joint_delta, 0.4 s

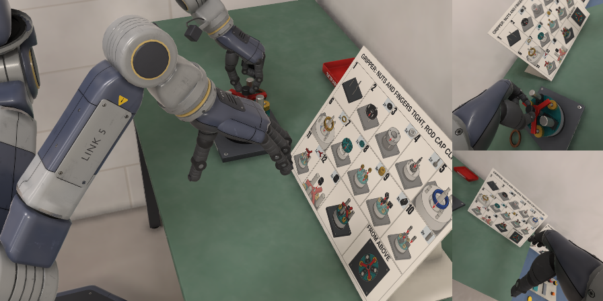R joints 90 72 -49 118 78 -99 15, 375 -380 327, 0 0 -100, 100 0 0, 96, tips 15 -12 123, 21 106 124, 4 106 125, -13 107 122, -28 104 102. L joints 36 91 -110 95 62 -40 45, 533 80 130, 0 0 -100, -87 50 0, 6, tips 15 -33 124, 15 -62 125, 6 -45 63, -10 -43 56, -22 -42 51. Torso joints 652. Base. Camera 199 -973 865, 20 74 -64, 96 -28 -2

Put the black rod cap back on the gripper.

Rt500500500 L499489496496487503504494t500491497i501510497m500500500r500500500l500500500
